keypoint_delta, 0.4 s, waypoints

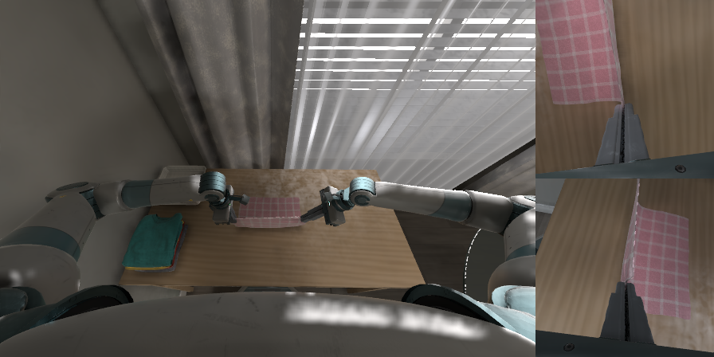R 149 682 285, -53 85 2, 0 -3 100, 2. L -140 689 285, 7 100 3, 0 3 -100, 2. Base. Head 0 54. Camera 1591, 0 82 58, 100 0 0

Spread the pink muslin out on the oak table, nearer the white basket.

R502506551501499482501503473 L502507548501497481501500472 B500500500
